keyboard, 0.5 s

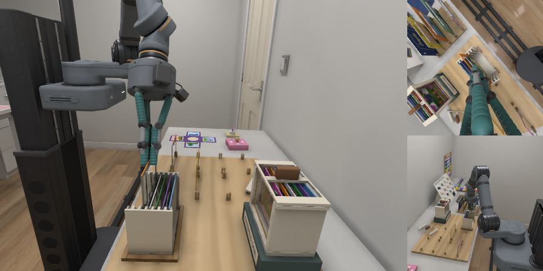R -106 201 412, 2 90 -44, -100 1 -1, 6. Base. Camera 398, 1 33 94, 100 -4 0

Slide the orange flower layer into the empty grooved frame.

> f49 s1 z10
